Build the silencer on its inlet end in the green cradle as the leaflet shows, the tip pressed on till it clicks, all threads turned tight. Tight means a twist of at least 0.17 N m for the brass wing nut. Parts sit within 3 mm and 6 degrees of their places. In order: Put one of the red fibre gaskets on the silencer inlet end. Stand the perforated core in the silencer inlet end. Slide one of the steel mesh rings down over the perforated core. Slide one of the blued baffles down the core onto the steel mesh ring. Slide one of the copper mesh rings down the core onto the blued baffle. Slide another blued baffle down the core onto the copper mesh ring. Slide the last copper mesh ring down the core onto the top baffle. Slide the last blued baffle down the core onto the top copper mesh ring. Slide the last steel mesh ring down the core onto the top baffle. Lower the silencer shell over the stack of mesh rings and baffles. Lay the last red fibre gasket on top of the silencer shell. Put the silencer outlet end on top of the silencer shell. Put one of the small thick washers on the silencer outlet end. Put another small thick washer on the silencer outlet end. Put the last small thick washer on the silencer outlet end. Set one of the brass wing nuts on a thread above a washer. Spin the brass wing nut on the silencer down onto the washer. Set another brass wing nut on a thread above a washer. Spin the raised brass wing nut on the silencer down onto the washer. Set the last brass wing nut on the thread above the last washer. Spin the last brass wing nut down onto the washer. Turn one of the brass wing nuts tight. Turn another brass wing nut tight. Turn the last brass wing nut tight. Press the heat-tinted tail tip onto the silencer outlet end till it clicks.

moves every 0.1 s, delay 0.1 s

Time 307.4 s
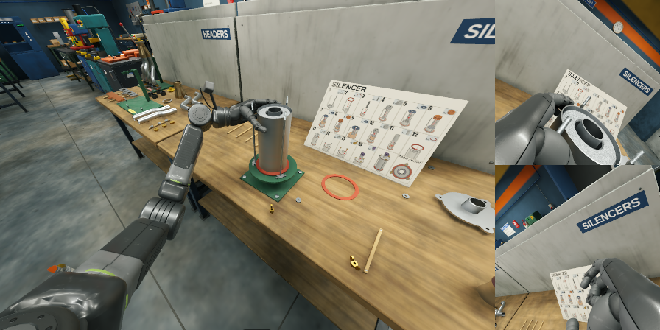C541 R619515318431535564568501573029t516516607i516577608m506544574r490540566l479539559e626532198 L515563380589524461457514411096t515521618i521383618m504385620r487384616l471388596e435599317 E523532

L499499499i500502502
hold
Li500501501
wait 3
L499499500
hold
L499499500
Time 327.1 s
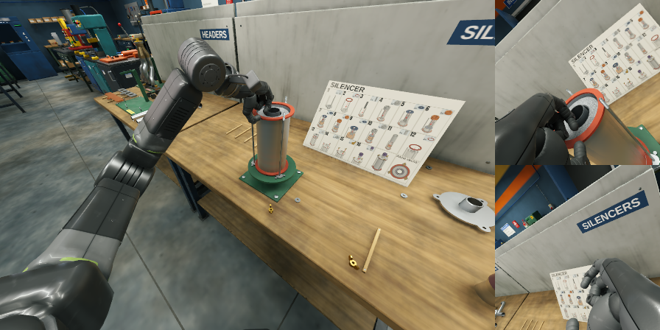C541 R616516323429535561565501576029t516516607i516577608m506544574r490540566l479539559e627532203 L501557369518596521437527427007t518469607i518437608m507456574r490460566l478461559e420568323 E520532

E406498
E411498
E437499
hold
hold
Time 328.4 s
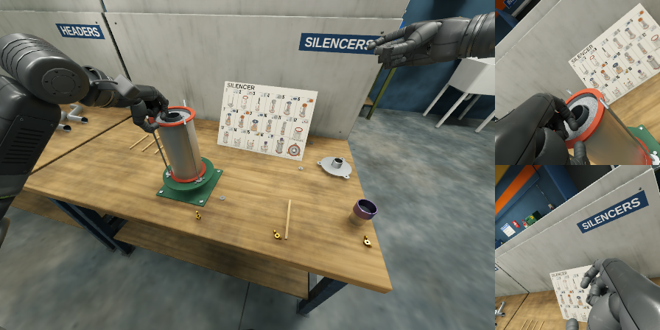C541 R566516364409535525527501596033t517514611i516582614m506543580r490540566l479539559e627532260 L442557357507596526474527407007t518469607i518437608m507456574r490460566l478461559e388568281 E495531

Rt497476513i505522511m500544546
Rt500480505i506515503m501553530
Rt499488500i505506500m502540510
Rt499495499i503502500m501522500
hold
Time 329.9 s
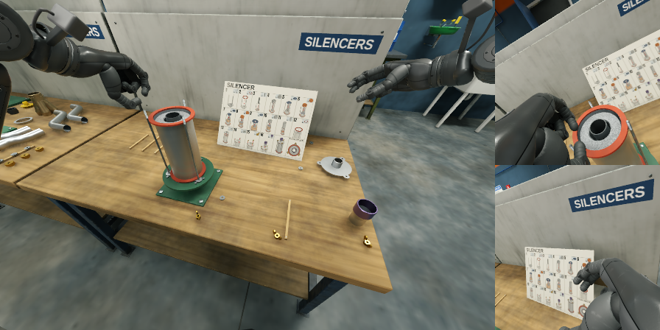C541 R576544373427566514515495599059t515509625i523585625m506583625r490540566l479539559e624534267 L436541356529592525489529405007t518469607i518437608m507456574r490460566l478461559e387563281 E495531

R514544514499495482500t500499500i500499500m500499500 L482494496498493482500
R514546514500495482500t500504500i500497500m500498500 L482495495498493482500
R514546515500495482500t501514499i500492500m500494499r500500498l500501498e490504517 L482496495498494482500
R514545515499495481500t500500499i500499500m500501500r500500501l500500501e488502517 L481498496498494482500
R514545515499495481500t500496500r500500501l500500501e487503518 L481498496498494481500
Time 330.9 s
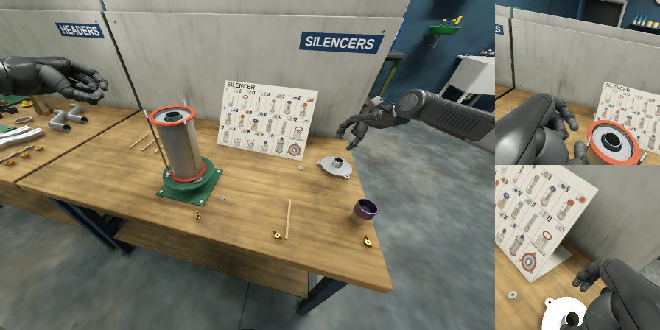C541 R592592388478597502493496600056t515511624i523582625m506582625r490540566l479539560e614540284 L420537353573561531526516405007t518469607i518437608m507456574r490460566l478461559e380575270 E495531

R511538511500497485500 L483498495499494482500
R509529508500497488500 L484498495499494483500
R506520506500498491500 L486498496498494485500
R503510503500499495500 L489498497498496488500
R501503501 L493499497499497491500
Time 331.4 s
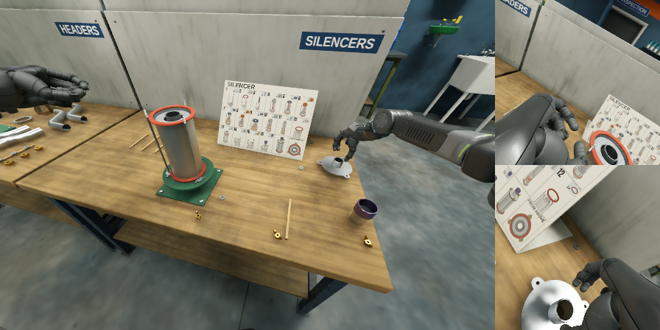C542 R598609393500600500487500599056t515511624i523582625m506582625r490540566l479539560e607546292 L412535352585538538540502408007t518469607i518437608m507456574r490460566l478461559e377581262 E495531

L496499498
R500499499
hold
L501500499500500500500
hold
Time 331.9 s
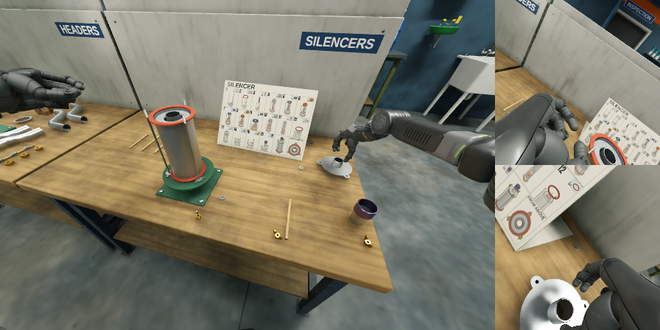C542 R598609393500600500487500599056t515511624i523582625m506582625r490540566l479539560e607546292 L411535352585535539541500409007t518469607i518437608m507456574r490460566l478461559e377582262 E495531

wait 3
L501498499
hold
L501499498
hold
L500499499
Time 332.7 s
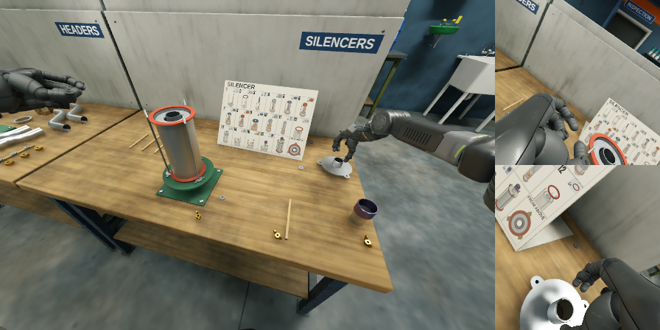C542 R598609393500600500487500599056t515511624i523582625m506582625r490540566l479539560e607546292 L411535351585534539541500409007t518469607i518437608m507456574r490460566l478461559e377582262 E495531

hold
R500501499
R500507499
R500513498
R500517498e497506503
R500518499
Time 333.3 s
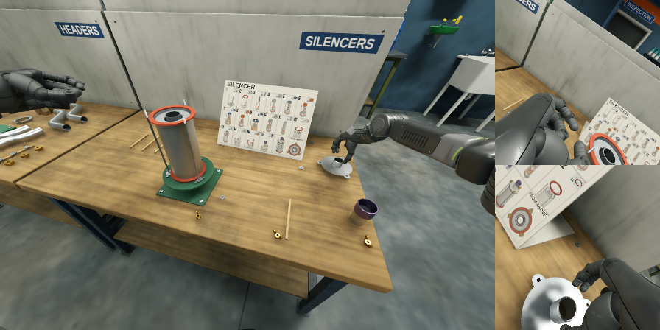C541 R598613393500600500487500599056t515511624i523582625m506582625r490540566l479539560e606548293 L411535352585534539541500409007t518469607i518437608m507456574r490460566l478461559e377582262 E495531

R500515499
R500511499
R500505499
R500500499
hold
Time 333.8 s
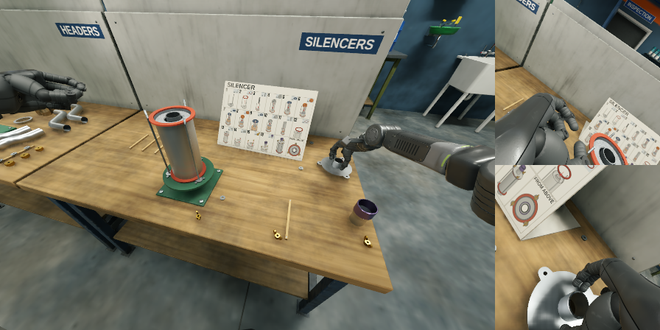C541 R598620393500600500487500599056t515511624i523582625m506582625r490540566l479539560e606551294 L411536352585534539541500409007t518469607i518437608m507456574r490460566l478461559e377582262 E495531

hold
Rt500506500i500496500m500496500
Ri500495500m500495500
Rt500506500i500495500m500495500
Rt500504500i500495500m500495500
Rt500504500i500495500m500495500
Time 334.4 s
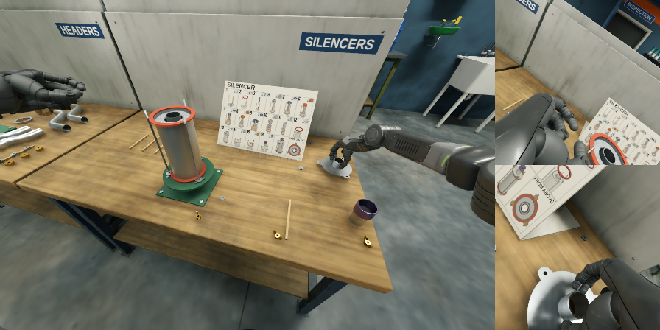C541 R598620393500600500487500599044t515517624i523577625m506577625r490540566l479539560e606551294 L411536352585534539541500409007t518469607i518437608m507456574r490460566l478461559e377582262 E495531

Ri500495500m500495500
Rt500504500i500495500m500495500
Rt500499500i500495500m500495500
Ri500495500m500495500
Ri500495500m500495500
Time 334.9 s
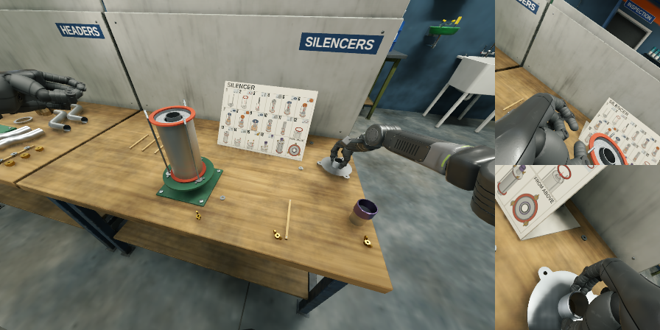C541 R598620393500600500487500599035t515519624i523569625m506569625r490540566l479539560e606551294 L411536352585534539541500409007t518469607i518437608m507456574r490460566l478461559e377582262 E495531

Ri500497500m500500499
Rt501513498i500495499m500495498r500500499l500500499
Rt502528493i499488496m500488495r500500497l500500497
Rt503533490i498485495m499485494l501500497
Rt502527492i498487495m499487495r500500497
Rt502527492i498486495m499486495r500500497l501501497
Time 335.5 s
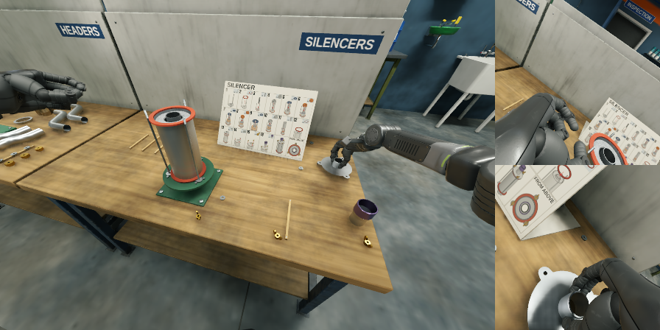C541 R598620393500600500487500599029t515522624i524566625m506567625r490540563l479539557e606551294 L411536352585534539541500409007t518469607i518437608m507456574r490460566l478461559e377582262 E495531

hold
Rm500486495r500500497l500500498
Rr500500497l500500498
Rt502528492i498485496l500500498
R500492499t502529491m500485494r500501498l500501498
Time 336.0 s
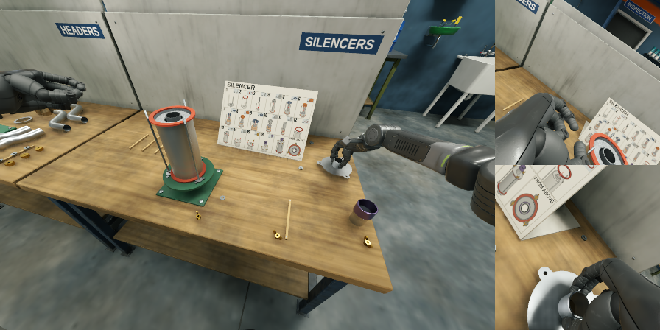C541 R598620393500600500487500599029t515522624i524566625m506567625r490540559l479540553e606551294 L411536352585534539541500409007t518469607i518437608m507456574r490460566l478461559e377582262 E495531

R500483498500499500500
R500469496501498500500t502533489i497483494m500483493r500501498l500501499
R498457491501496500500t503537486i497481493m500481492r499501499l500501499
R497448484501493500500t504539485i497480492m499481491r499501499e512477487
R498445480500490500500r500501499e512477485
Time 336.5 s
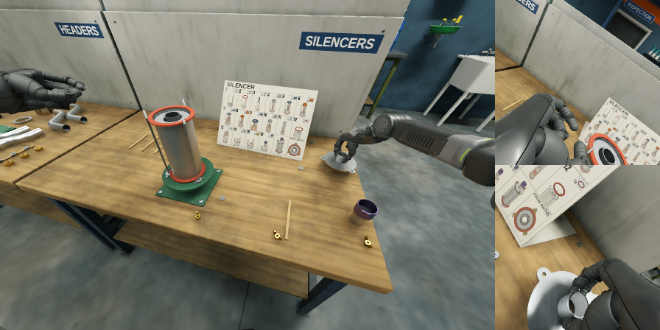C542 R598606389500600500481500598029t515522624i525565625m507567625r490541557l478541551e610544288 L411535351585535539541500409007t518469607i518437608m507456574r490460566l478461559e377582261 E495531

R498445478500489500500i496481493r500502499e513482483
R498447477500489500500e512484485
R498447477500489500500e509485485
R497446478500489500500e506485487
R497447477499489500500e503485490
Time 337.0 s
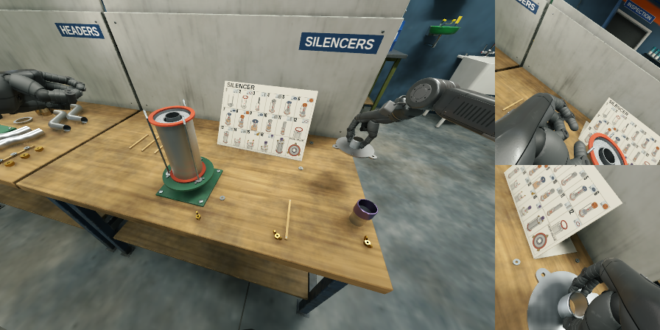C541 R597580378500600501462500593028t514522624i525565625m505566625r490543556l478541551e616535279 L411535352585535539541500409007t518469607i518437608m507456574r490460566l478461559e377582261 E495531

R497447478499489500500e501486491
R498446477500489500500e500485493
R497446477500489500500e498485494
R497446477499489500500e495485496
R497448478499489500500e492482499
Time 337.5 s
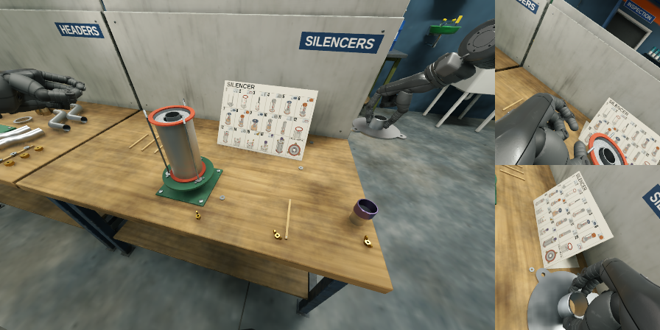C542 R597557368500600501447500585028t514522624i525565625m505566625r490543556l478541551e617530275 L411535352585535539541500409007t518469607i518437608m507456574r490460566l478461559e377582261 E495531

R497452480500490500500
R497457482500491500500t505538485i496480492
R498466485499493500500
R498474489499495500500
R499483493500497500500
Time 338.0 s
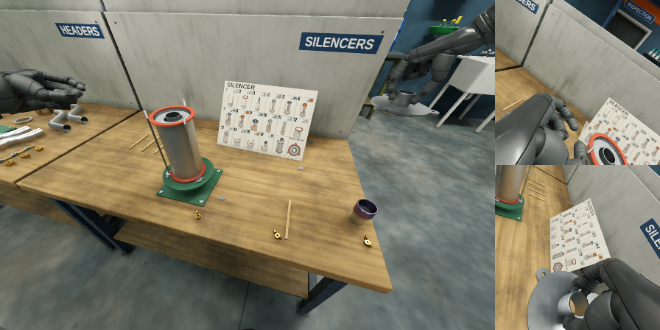C541 R596536359500600500434500575028t514522624i524565625m505566625r490543556l478541551e614522274 L411536352585535539541500409007t518469607i518437608m507456574r490460566l478461559e377582262 E495531

hold
R499496498
hold
hold
hold
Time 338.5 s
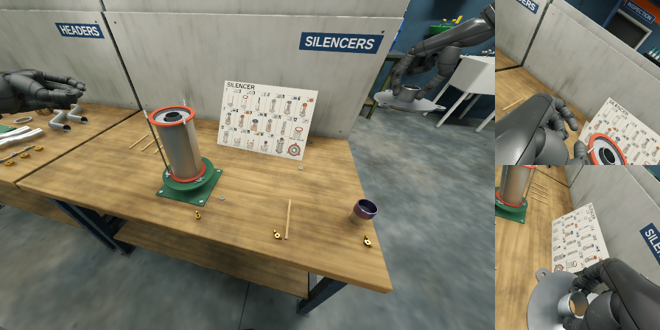C541 R596535359500600500433500574028t514522624i524565625m505566625r490543556l478541551e614521274 L411536352585535539541500409007t518469607i518437608m507456574r490460566l478461559e377582262 E495531

hold
hold
R498496498
hold
hold
R499495498
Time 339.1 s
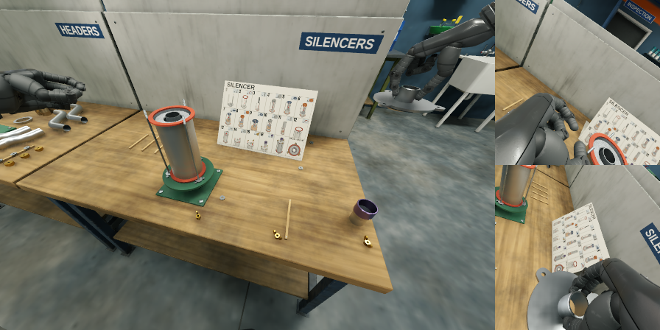C541 R596535359500600500433500574028t514522624i524565625m505566625r490543556l478541551e614522274 L411536352585535539541500409007t518469607i518437608m507456574r490460566l478461559e377582262 E495531

hold
B502500503
B509501513
B520502530
B532503547
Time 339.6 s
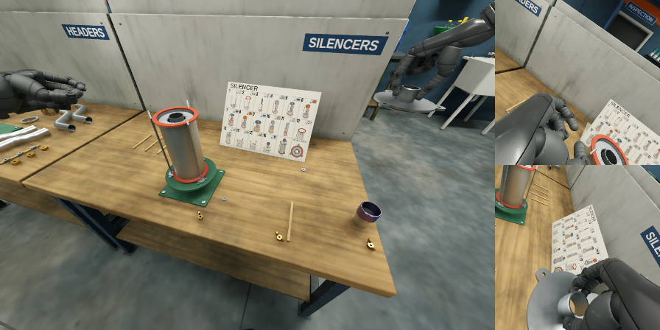C541 R596535359500600501433499574028t514522624i524565625m505566625r490543556l478541551e613522276 L411535352585535539541501409007t518469607i518437608m507456574r490460566l478461559e376582264 E495531

B540505558
B545506565
B545506566
B542505562
B536504552
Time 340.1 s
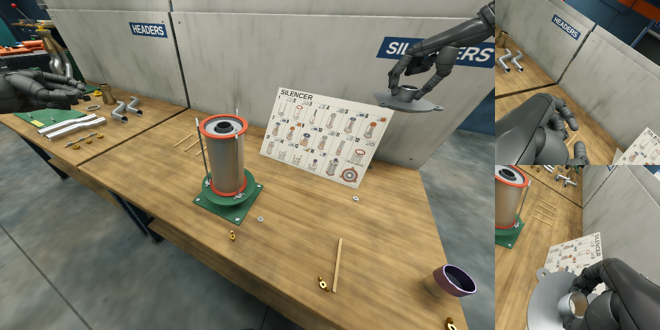C542 R595536359500600500433500574028t514522624i524565625m505566625r490543556l478541551e615521269 L411536352585535539541500409007t518469607i518437608m507456574r490460566l478461559e378582261 E495531

Rt506538485i496479492 B526503538
B514502521
hold
hold
hold
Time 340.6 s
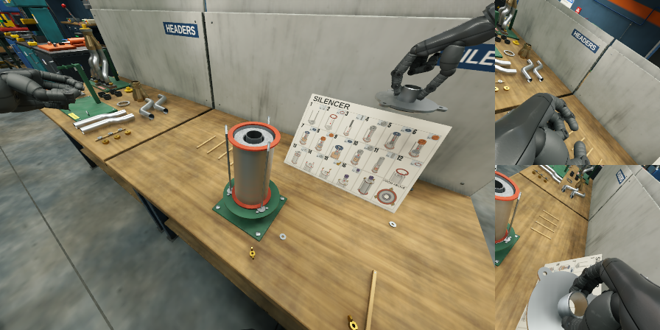C542 R596535358500600500433500574028t516522624i523566625m504565625r490543556l478541551e615521273 L411535351585534539541500409007t518469607i518437608m507456574r490460566l478461559e377582260 E495531

hold
hold
Rt502538485m501483493
hold
hold
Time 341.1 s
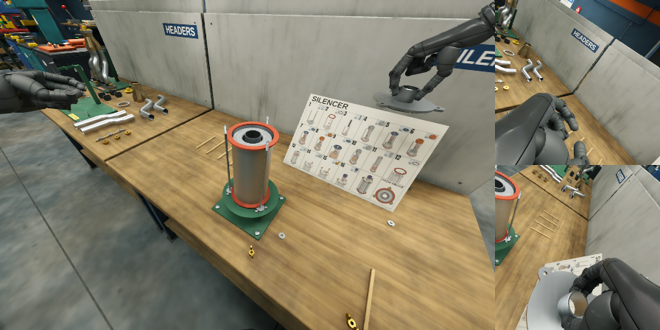C542 R596535359500600500433500574028t516522624i523566626m505565625r490543556l478541551e614521274 L411536352585535539541500409007t518469607i518437608m507456574r490460566l478461559e377582261 E495531

hold
hold
R490493498500501500500
R480490496500502500500
R469485493500504500500
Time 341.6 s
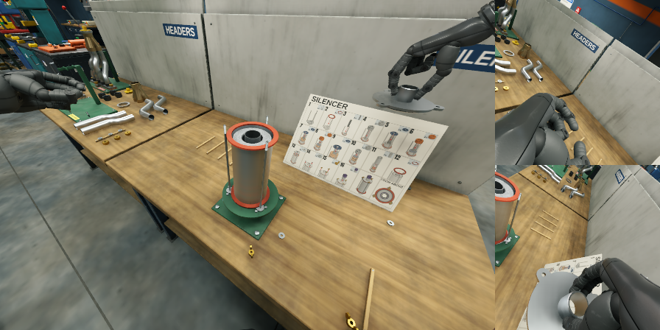C541 R593535359500600500433500575028t515522624i523566625m505566625r490543556l478541551e614521274 L411536352585535539541500409007t518469607i518437608m507456574r490460566l478461559e377582261 E495531

R462483491500505500500
R453483490501506500500e495489496
R447486490501507500500e493487497
R446491490500507500500e490486500
R446496490500507500500e489487501
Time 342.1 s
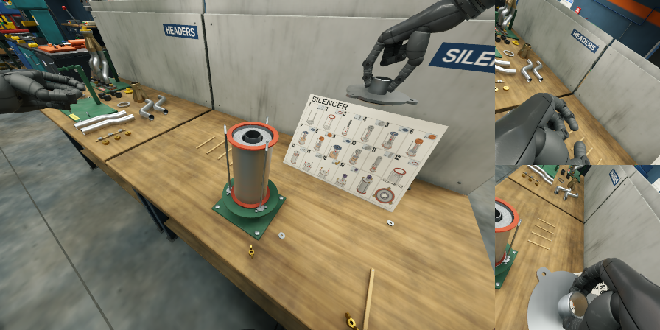C541 R571529355500600500442500581028t515522624i523566625m505566625r490543556l478541551e613517273 L411536352585535539541500409007t518469607i518437608m507456574r490460566l478461559e377582262 E495531

R446501490500508500500e488488503
R446503490500508500500e485486504
R447504490500507501500e482484505
R447505490500507501500e479484507
R448504490500507500500e475483508
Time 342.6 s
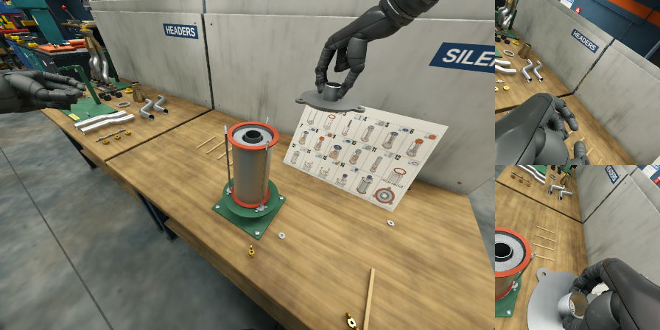C541 R543532351500600500453500588028t515522624i523566625m505566625r490543556l478541551e606510274 L411536352585534539541500409007t518469607i518437608m507456574r490460566l478461559e377582262 E495531

R447504490500507500500e471482509
R448504490500507500500e468482509
R449504490500507501500e466483508
R453504491500507501500e465485507
R459503492500506500500e467487506
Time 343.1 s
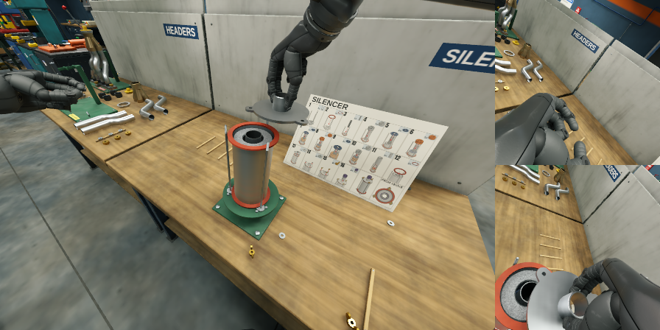C541 R514537346500600500466500594028t515522624i523566625m505566625r490543556l478541551e588499279 L411536352585534539541500409007t518469607i518437608m507456574r490460566l478461559e377582262 E495531

R470501493501504500500m500481491e474490505
R480499495501503501500e482494503
R491498497500502501500
hold
hold
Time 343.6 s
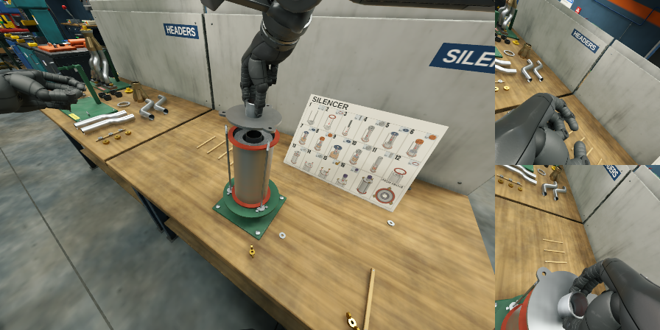C541 R504539345500600500470500596028t515522624i523566625m505566625r490543556l478541551e580496281 L411536352585534539541500409007t518469607i518437608m507456574r490460566l478461559e378582262 E495531

hold
hold
hold
hold
R503496499
hold
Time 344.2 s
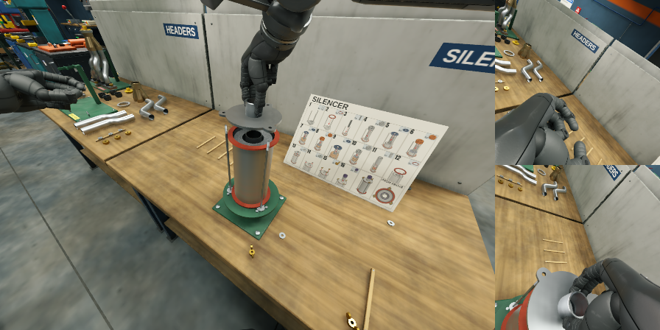C541 R504539345500600500470500595028t515522624i523566625m505566625r490543556l478541551e580496281 L411536352585534539541500409007t518469607i518437608m507456574r490460566l478461559e377582262 E495531

hold
hold
Rt503538485l502498503
hold
Rl501497503
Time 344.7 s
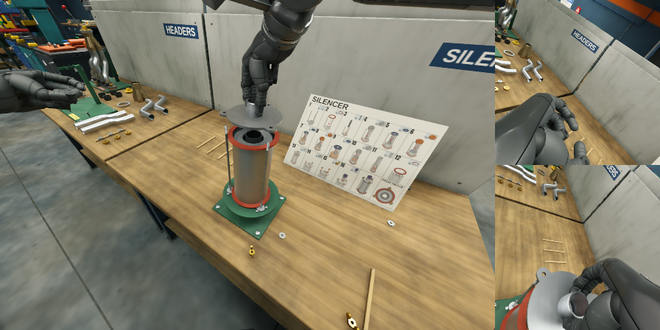C541 R504539345500600500470500595028t515522624i523566625m505566625r490543556l479541551e580496281 L411536352585534539541500409007t518469607i518437608m507456574r490460566l478461559e377582262 E495531

hold
Rt504538485m501484493l501499501
hold
hold
hold
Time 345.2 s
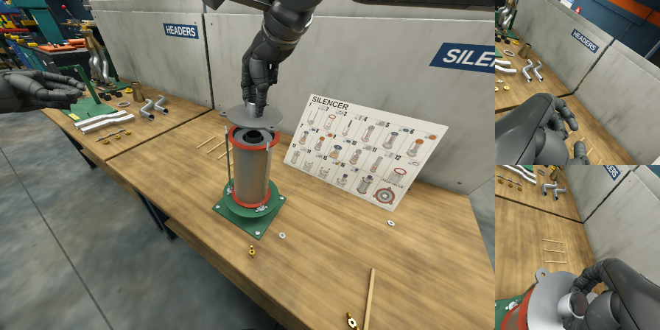C541 R504539345500600500470500595029t514522624i523566625m506567625r490543556l480538554e580496280 L411536352585534539541500409007t518469607i518437608m507456574r490460566l478461559e377582262 E495531

hold
R502498498501502499500
R501501498501503499500
R501504497501504499500
R500504497501504499500e497502503
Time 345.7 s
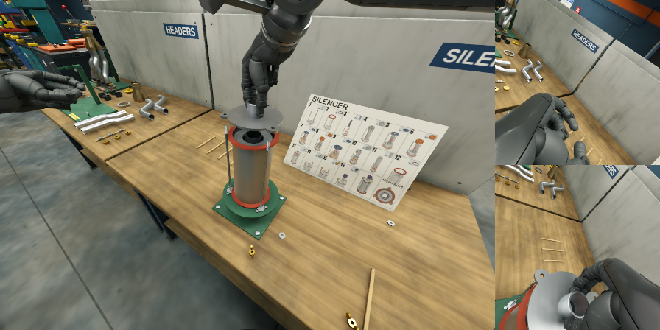C541 R504540345501600501473499596029t513522624i523566625m507567625r490543556l480538554e579496280 L411536352585534539541500409007t518469607i518437608m507456574r490460566l478461559e377582262 E495531

R501505498501504499500e499505506
R501506499
R501503499
hold
hold
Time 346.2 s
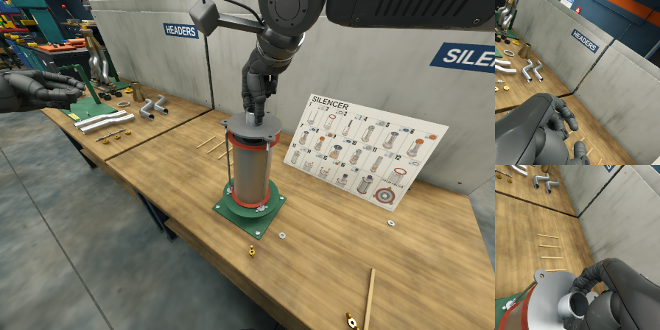C541 R504544345502600501477499597029t513522624i523566625m507567625r490543556l480538554e579497282 L411536352585534539541500409007t518469607i518437608m507456574r490460566l478461559e377582262 E495531

hold
R501497498
R501499498
R501501499500501501500
R501501499
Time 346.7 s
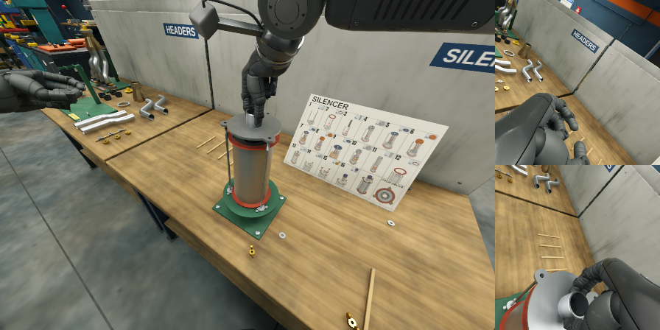C541 R504545345502600502478499598029t513522624i523566625m507567625r490543556l480538554e579498282 L411536352585534539541500409007t518469607i518437608m507456574r490460566l478461559e377582262 E495531

R501501499
R501501498
R501502498
R501501498
R501501498
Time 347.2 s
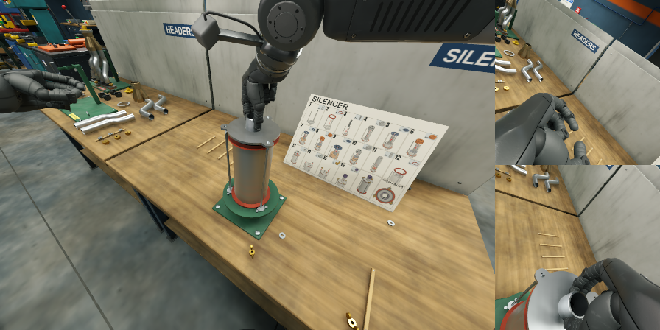C541 R504548345501600501478499598029t513522624i523566625m507567625r490543556l480538554e580498283 L411536352585534539541500409007t518469607i518437608m507456574r490460566l478461559e377582262 E495531

R501501498
R501502499
R501502499
hold
R502498498
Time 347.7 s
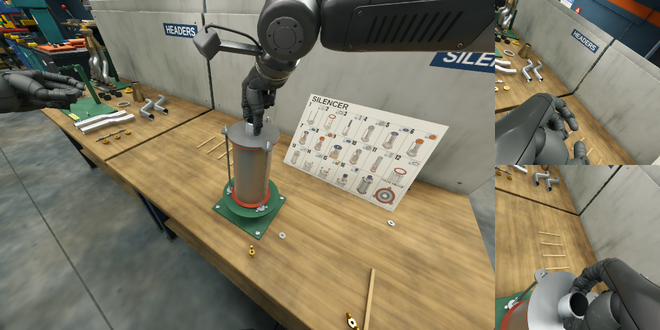C541 R504550345501600502478499598029t513522624i523566625m507567625r490543556l480538554e580499283 L411536352585534539541500409007t518469607i518437608m507456574r490460566l478461559e377582262 E495531

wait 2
R501501499t503529491i497484495m500487495l499500500
Rt501510498i499494499m500495499l499500500
Rt500499500i500501500m500501500l501500500
Rt500499500i500501500m500501500l501500500
Rt500499500i500502500m500501500
Rt500498500i500502500m500502500
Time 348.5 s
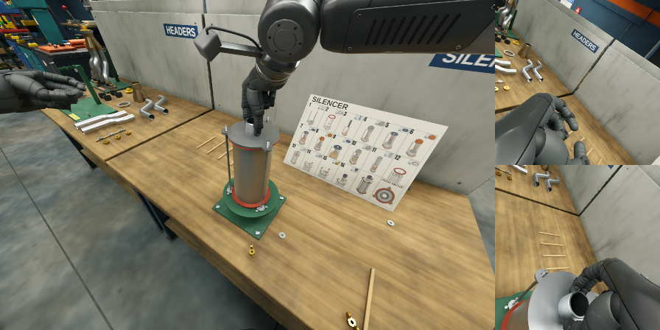C541 R504550345501600502478499598033t513520624i524568626m507569626r490543556l479538554e580499284 L411536352585534539541500409007t518469607i518437608m507456574r490460566l478461559e377582262 E495531

Rt501496500i500506500m500505500r500499501l500500501
Rt501493499i500510499m500510499r500500503l500500502
Rt501496500m500508500r500499504l500501504
Rt501499500m500504500r500497505
Ri500501500r500498506l500501503
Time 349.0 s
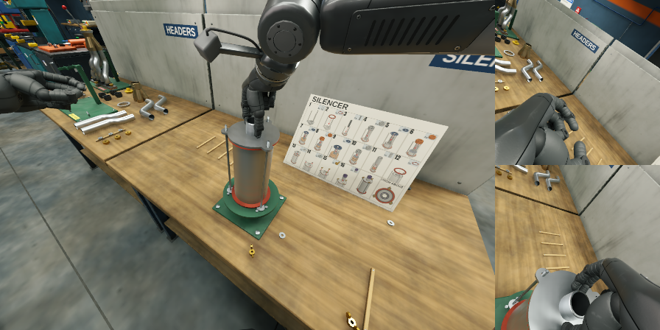C541 R504551345501600501478499598049t514514624i524578625m507579626r490542559l479538557e580499284 L411536352585534539541500409007t518469607i518437608m507456574r490460566l478461559e378582262 E495531

hold
Rr500500502
Rr500500502
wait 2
R501491499
R501483499
